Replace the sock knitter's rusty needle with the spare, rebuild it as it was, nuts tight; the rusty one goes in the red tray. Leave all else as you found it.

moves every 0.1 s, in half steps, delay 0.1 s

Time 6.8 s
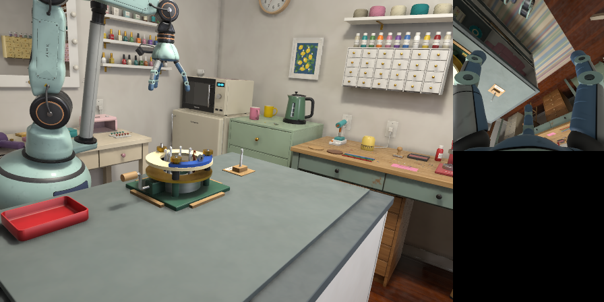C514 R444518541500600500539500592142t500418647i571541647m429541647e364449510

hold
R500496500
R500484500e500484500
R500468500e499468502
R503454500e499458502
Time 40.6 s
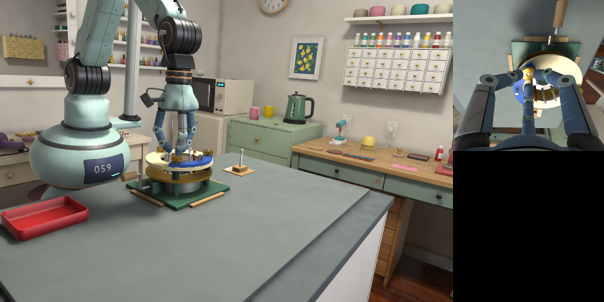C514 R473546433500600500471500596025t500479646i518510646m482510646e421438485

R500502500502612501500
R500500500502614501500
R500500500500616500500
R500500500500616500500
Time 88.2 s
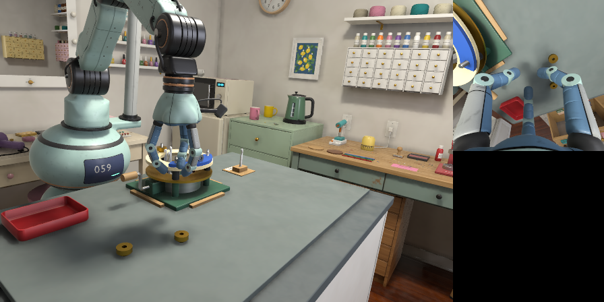C514 R477548407500600500476500403034t500475647i522513647m478512647e427451469

R467484597502578501500
R469490596502576501500
R468494598502578501500
R468496600502578501500
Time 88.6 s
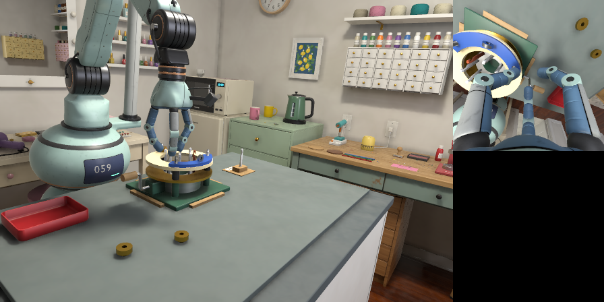C514 R469544428500600500427500431034t500475647i522513647m478512647e420438483

R468500598502578501500
R469502596500576500500
R470506594501578498500
R474506581503576499500
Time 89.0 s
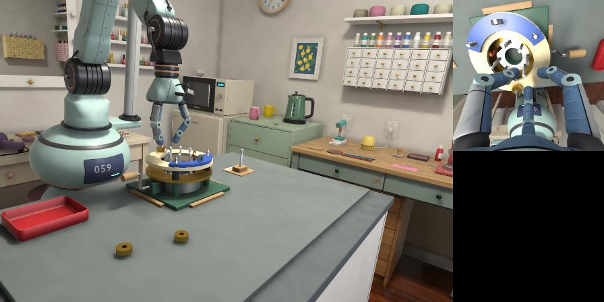C514 R462544449500600499402500482034t500475647i522513647m478512647e412429496

R479506561502570501500
R489504534502546501500
R497502512502518501500
hold
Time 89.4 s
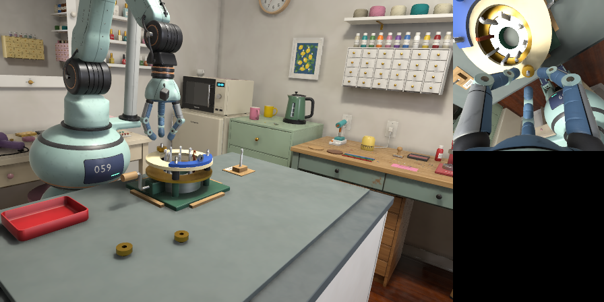C514 R458545462500600499404500529034t500475647i522513647m478512647e407425503

hold
R500500500
hold
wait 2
R500514500
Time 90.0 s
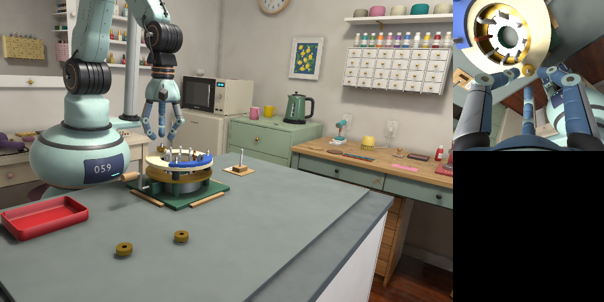C514 R458545463500600500405500530034t500475647i522513647m478512647e407426503

R501528503
R502536501
R500536500
R500526500
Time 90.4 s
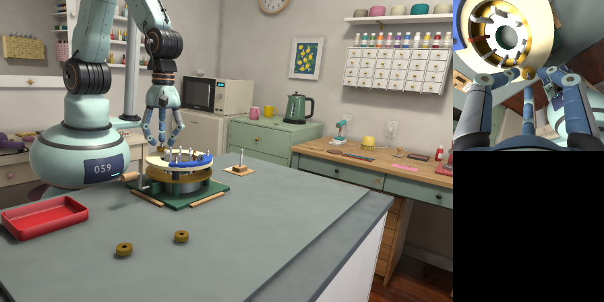C514 R458550463500600500405500530034t500475647i522513647m478512647e410427501

R499514502
R499506502
hold
hold
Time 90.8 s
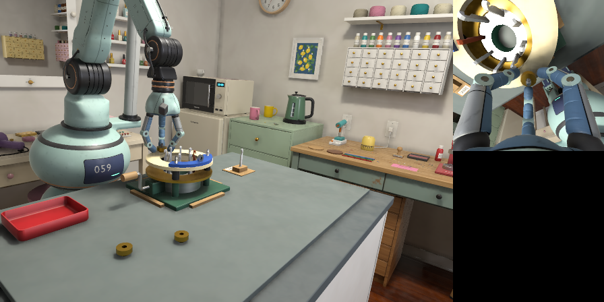C514 R458554463500600500405500530034t500475647i522513647m478512647e412428500

hold
Rt500505500i496497500m504498500
hold
Rt500505500i495497500m504498500
Rt500505500i495498500m504498500
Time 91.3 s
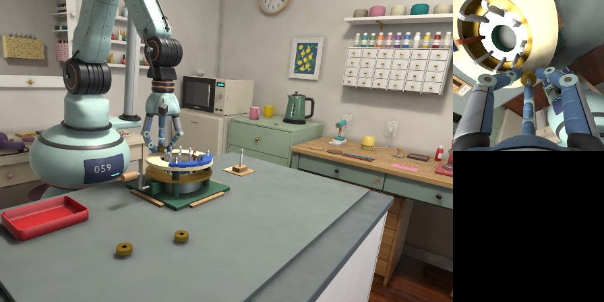C514 R458554463500600500405500530027t500479647i519510647m481511647e412428500

Rt500503500i498499500m504498500
Rt500501499i498499499m501499499
R500500500t500511495i486492493m513492493
R500500500500496500500t500521489i474485483m524486484
R500500500500470500500t500527485i468481476m531482477
R500498500500442500500
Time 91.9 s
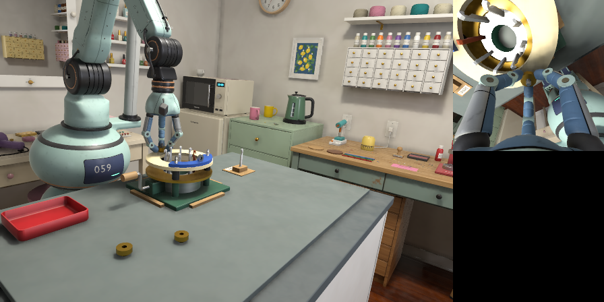C514 R458554463500600500404500529021t500482646i516510646m484510646e412428499

R500498500500430500500t500525485i471480477
R500498500500428500500
R500498500500428500500
R500498500500428500500
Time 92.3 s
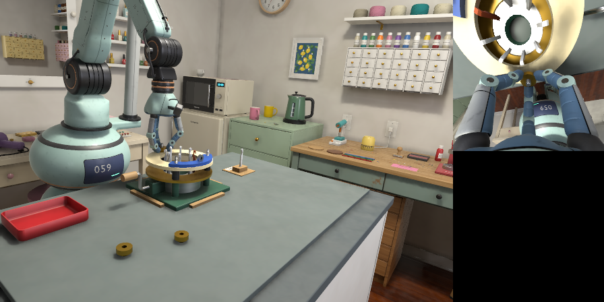C514 R458554463500600500402500482020t500482646i515510646m485509646e412428499

R500498500500426500500
R500498500500428500500
R500498500500428500500
R500498500500432500500
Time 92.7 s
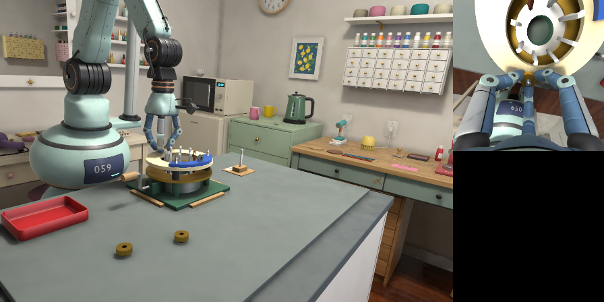C514 R458554463500600500425500434020t500482646i515510646m485510646e412428499

R500498500500458500500
R500498500500484500500
Ri472479477m529482478
hold
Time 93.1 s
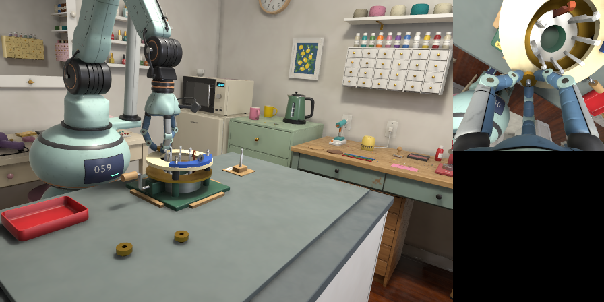C514 R458554463500600500450500413020t500482646i515510646m485510646e412428499

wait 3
R500496500
hold
hold
Rt500520489i478484484m523486485
Rt500507497i492494496m508495496
Rt500499500i501500500m499500500
R500494500t500498500i501501500m499501500
R500474500
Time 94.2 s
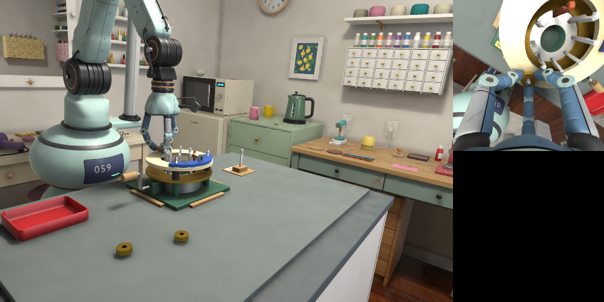C514 R458554463500600500450500413022t500481647i516510647m483510646e412428499

R500456500
R499466502i501500500
Rt500499500m499500500
hold
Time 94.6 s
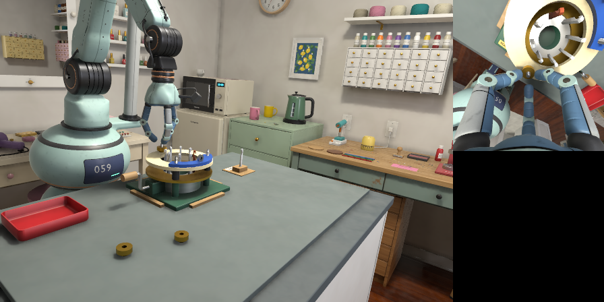C514 R458547463500600500450500413024t500480646i517511646m483511646e408426502

Ri501500500
hold
hold
hold
R500502500
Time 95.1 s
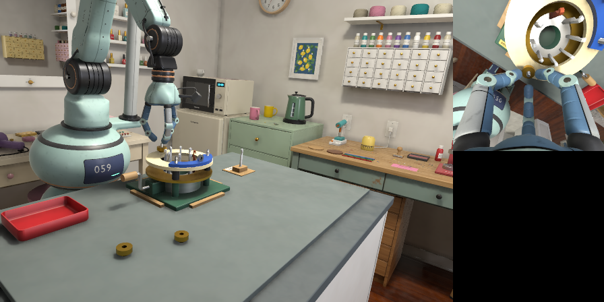C514 R458548463500600500450500413026t500479646i518511647m482511646e408426502

hold
hold
hold
R500500500500538500500t500504500i496497500m503498500
R500500500500578500500
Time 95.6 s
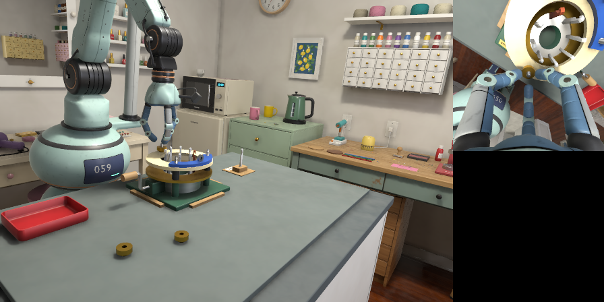C514 R458548463500600500450500413026t500479646i518511647m482511646e408426502

R500500500500594500500t500504500i496497500m503498500
R500500500500594500500t500504500i496497500m504498500
R500500500500596500500t500504500m503498500
R500500500500588500500t500501500i499499499m500499500
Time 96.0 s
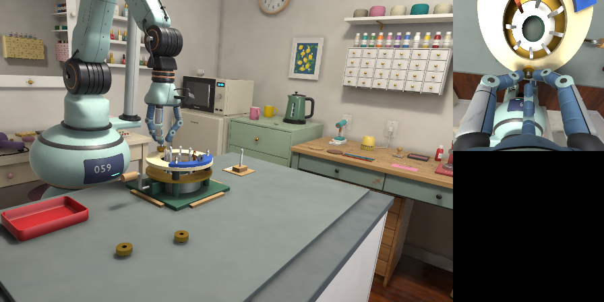C514 R458548463500600500408500460016t500484646i514508647m485509646e408426502

R500500500500556500500t500506497i491495495m508495496
Rt500501500i499500500m502499500
Rt500505498i493497497m507497497
Rt500510495i488493492m512493492
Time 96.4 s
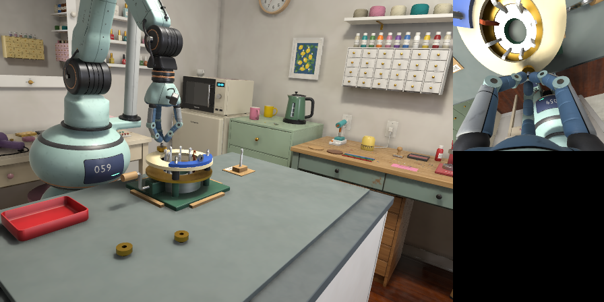C514 R458548463500600500400500501005t500489645i508504644m490505645e408426502

Rt500498501i503501501m498501501
Ri506503504m496503504
Ri505503503m496503503
hold
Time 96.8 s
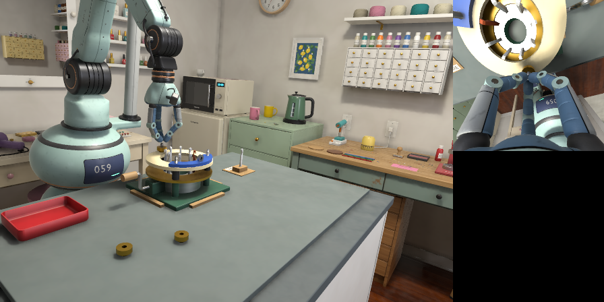C514 R458548463500600500400500501005t500489645i509505645m491505645e408426502

hold
hold
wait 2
R500516500
R500530500500494500500
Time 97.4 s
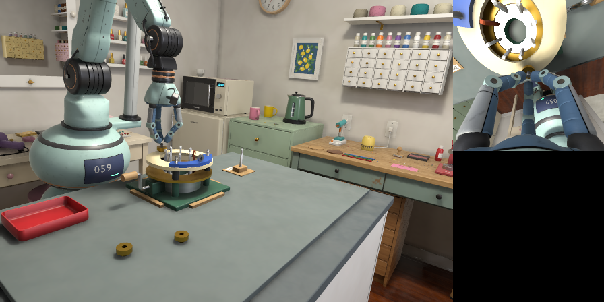C514 R458548463500600500400500501009t500487646i511506646m489506646e408426502

R500522500500456500500
R500506500500414500500
R500506500500390500500i501500501m500501501
R501506498500388500500
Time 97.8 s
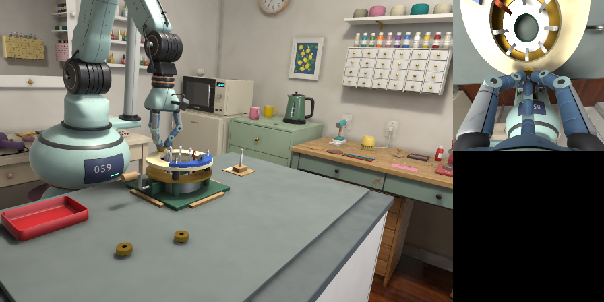C514 R458551463500600500408500460009t500487646i510507646m489505646e410427501

R501506498500388500500i502500501
R500506500500390500500m500503502
R500506500500388500500i503500502
R500506500500386500500m499504502
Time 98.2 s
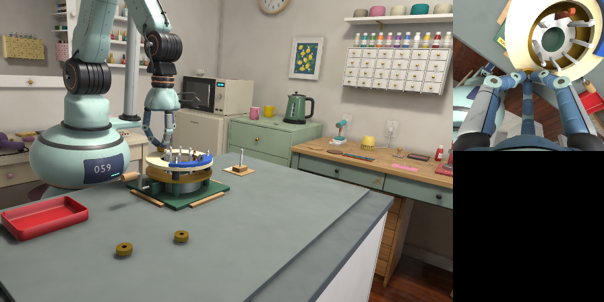C514 R458551463500600500468500405009t500487646i510507646m489505646e410427501

R503506499500390500500
R502506501500388500500m499505502
R502506501500386500500m499505502
R500506500500386500500i503500502
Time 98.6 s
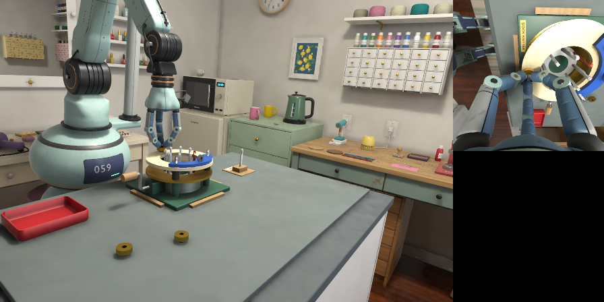C514 R458551463500600500547500412009t500487646i510507646m489505646e410427501

R500508500500386500500i504499502m499505502
R502508501499386502500
R500508500499390502500m498506502
R500508500499388502500
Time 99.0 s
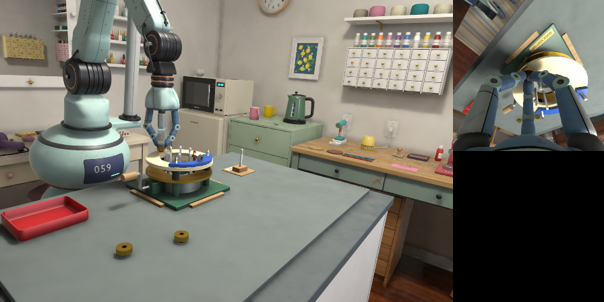C514 R458551463500600500597499475008t500487646i510506646m489505646e410427501

R500508500499388502500i505500502
R500508500499388502500
R500508500499386502500
R500508500499386502500m497505502
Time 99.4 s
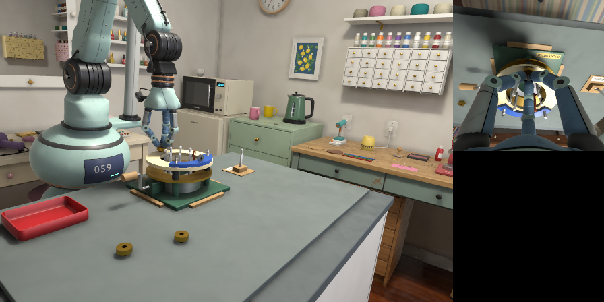C514 R458551463500600500584500554009t500487646i510507646m490507646e410427501

R499508502499386502500
R499508502500386500500i505499502m496505502
R498508499500388500500
R498508499499388502500i506500502
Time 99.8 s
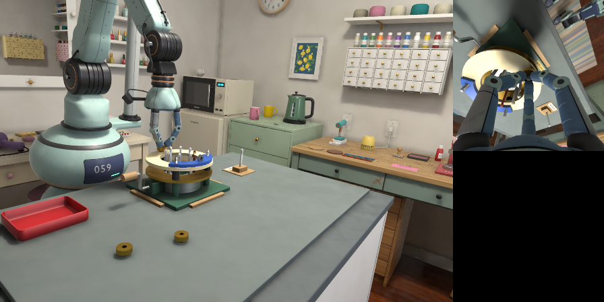C514 R458551463501600500518500598009t500487646i510506646m490507646e410427501

R500508500499386502500m496504502
R500506500499396502500
R498498499500432500500
R498490499500480500500
